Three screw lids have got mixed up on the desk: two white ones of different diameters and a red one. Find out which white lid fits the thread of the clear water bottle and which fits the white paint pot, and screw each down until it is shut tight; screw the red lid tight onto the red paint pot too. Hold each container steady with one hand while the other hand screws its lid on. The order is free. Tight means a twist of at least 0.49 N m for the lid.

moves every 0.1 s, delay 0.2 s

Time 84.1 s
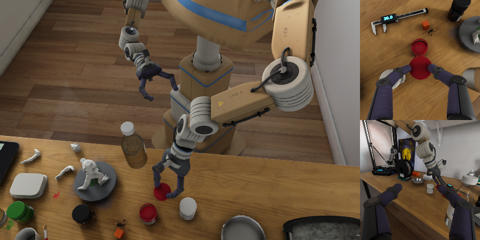C555 R488666393549500413413500451075t500454646i500546646e456657510 L490694319464585461427500568035t500525646i500474647e561602344

hold
L501499502
hold
L501498501
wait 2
L497498498
L493499494
L487499488
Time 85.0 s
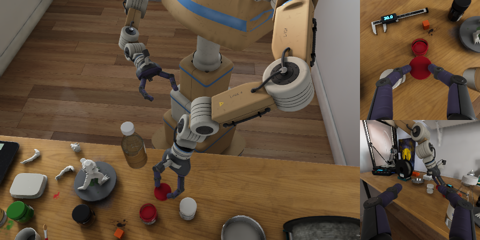C555 R488666393549500413413500451075t500454646i500546646e456657510 L490694319464585461427500568035t500525646i500474647e561602344

L483499483
L480499479
L481500480t500492498i500512497
L486503486
L492506492t500490497i500515495
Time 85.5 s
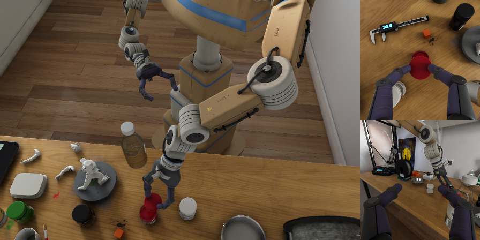C555 R488666393549500413413500451075t500454646i500546646e456657510 L481695309465585461427500568035t500525646i500474647e552604347

L497507497t500492498i500512497
L500507500t500493498i500511497
L500506502
L501504502
L501502502
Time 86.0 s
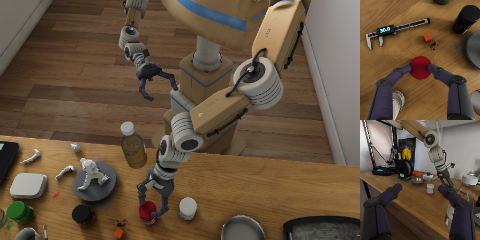C555 R488666393549500413413500451075t500454646i500546646e456657510 L479699307464585461427500568035t500525646i500474647e548607349

hold
L501498502t500498499i500506498
Lt500502500i500500499
Lt500516500i500485500
Lt500518500i500482500
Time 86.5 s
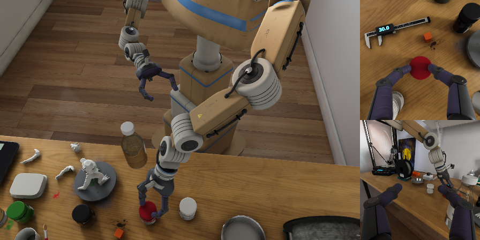C555 R488666393549500413413500451075t500454646i500546646e456657510 L479700307464585461427500568035t500526646i500475646e547608350

hold
Lt500506500i500493500
Lt500501500
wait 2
L500500501
L500504501501500499500
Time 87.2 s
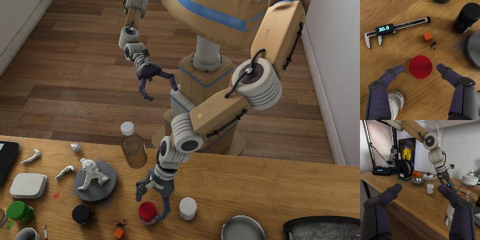C555 R488666393549500413413500451075t500454646i500546646e456657510 L479700307464585461427500568069t500543646i500458647e547608350

L499510501503500497500
L498514501504500496500
L498515501504500496500
L500516501504500496500
L503514501503499497500
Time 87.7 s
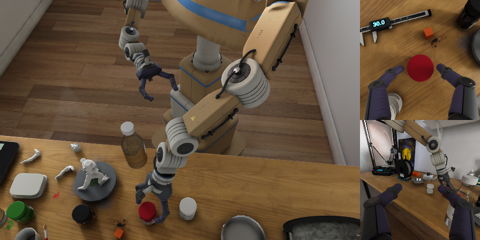C555 R488666393549500413413500451075t500454646i500546646e456657510 L478706306468588465427500568069t500543646i500458647e542612353

L501506502
L499498502500500500500
hold
hold
Lt500495500i500505500
